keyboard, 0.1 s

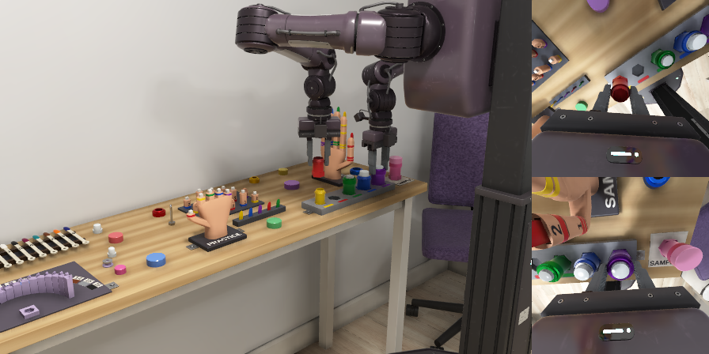R 333 539 1700, 0 100 -1, 74 0 67, 48. L 139 472 1560, 0 100 1, 100 0 3, 34. Base. Camera 1364, 0 31 95, 100 1 0

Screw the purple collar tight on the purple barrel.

R> q3 z15 L> x4
